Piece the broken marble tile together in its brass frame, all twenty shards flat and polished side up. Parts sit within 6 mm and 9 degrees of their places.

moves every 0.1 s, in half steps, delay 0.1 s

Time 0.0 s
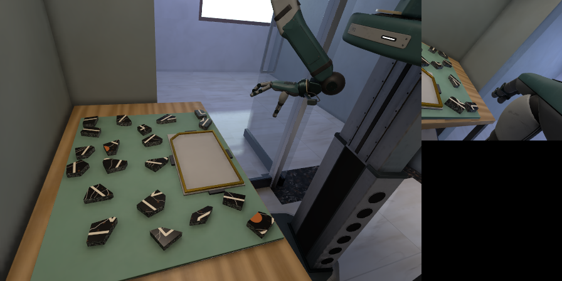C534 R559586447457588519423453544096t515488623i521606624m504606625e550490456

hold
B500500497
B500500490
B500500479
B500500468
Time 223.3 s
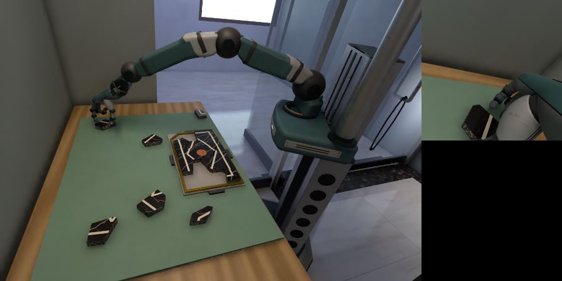C534 R403620445494598479404501529035t515513624i516581626m507543574e516537450

Ri500495500
Rt500503500i500495500
Rt500499500i500495500
Ri500494500
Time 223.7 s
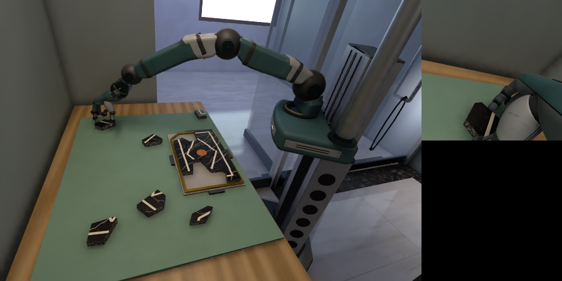C534 R403621445494598479404501529030t515515624i515576626m507543574e516537450

Ri500494500
Rt500504500i500497499
Rt500510499i500495498m500500498
Rt501514499i501492498m500500497
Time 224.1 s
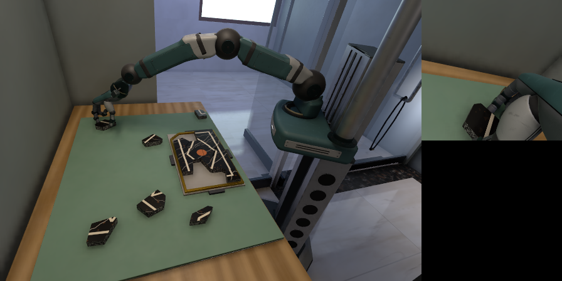C534 R403621445494598479404500529029t515513624i515572626m507543574e516537450

Rt501511499m500500497
R500500500500502502500t501511499i501489498m500500497
R502500500493508502500m500500497
R503500503486516505500m500500497
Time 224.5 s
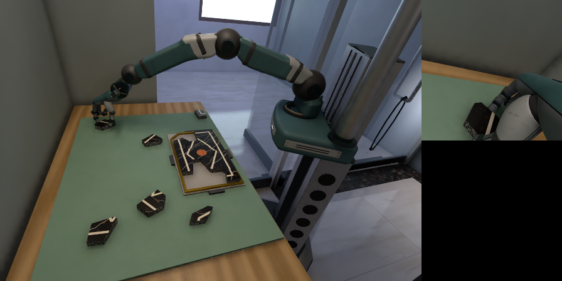C534 R402621445494598479404500529026t515517624i515573625m507543571e516537450

R503500505482522508500m500500497
R503500503479526509500
R503502503477526511500m500500497
R505502503476526513500
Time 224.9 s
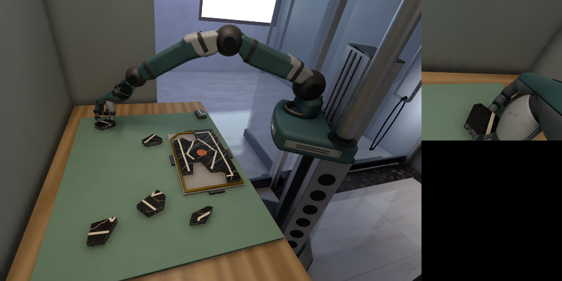C534 R403621445485594469410500544026t515517624i515572625m507543567e517534450

R505502503476524515500m500500497
R505502503478524515500
R505502503477522517500
R505504503477520519500m500501499
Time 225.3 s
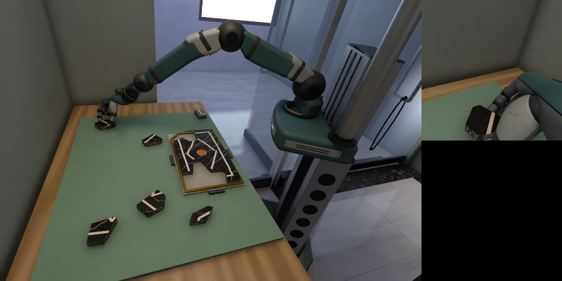C534 R403621445468585457420500560026t515517624i515572625m507543564e519530451

R504504501476520521500
R504504501476518521500
R504504501479514520500
R504500501483510519500
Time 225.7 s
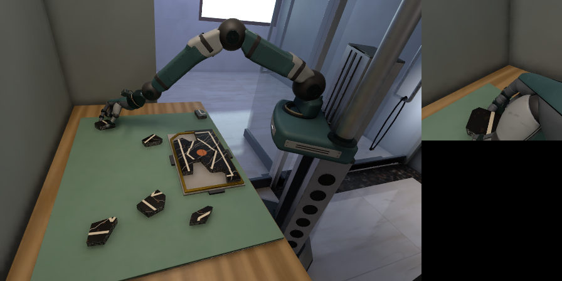C534 R403621445448568449430500572026t515517624i515572625m507544563e519530451

R504478501491506512500
R504452499500500502500
R516440483515488489500
R531444466528476478500
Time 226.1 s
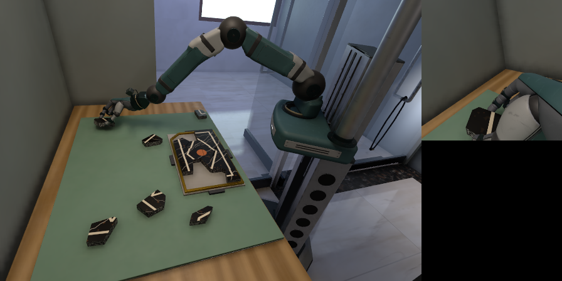C534 R404617445442562447433500574026t515517624i515572625m507544563e520527451

R542458454538466470500
R549472450541460467500
R549482448541456467500
R550486446540452469500
